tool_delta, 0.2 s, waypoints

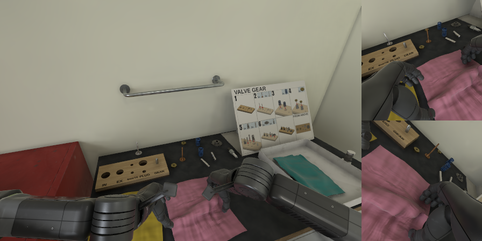R 112 489 358, 2 100 1, -32 0 95, 64, tips 15 7 124, 21 86 125, 4 86 125, -12 87 122, -28 89 109. L -48 451 294, 42 90 10, 22 0 -98, 64, tips 15 -7 124, 21 -86 125, 4 -87 126, -13 -87 122, -28 -89 109. Base. Head 9 20. Camera 503, -1 48 88, 100 2 0

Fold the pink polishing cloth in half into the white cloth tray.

R500500502500500500501t499500500i500500500m500501500r500500500l500500500 L500500500t500500500i500500500m500500500r500499500l500500500 B500500500
